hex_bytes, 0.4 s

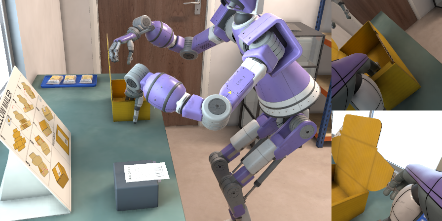R -179 525 1588, -4 87 -49, -76 -35 -56, 50, tips 15 15 125, 21 79 125, 4 79 125, -12 80 121. L -105 643 1285, -11 99 -2, 14 0 -99, 70, tips 15 -4 124, 21 -89 125, 4 -89 125, -13 -90 122. Base. Camera 1480, 1 44 90, 100 -2 0

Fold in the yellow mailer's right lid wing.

77E9297DF886890B407CC8008008008008008008008008008008008008008008008008008004D4800800800802816802800800800800800800800800800
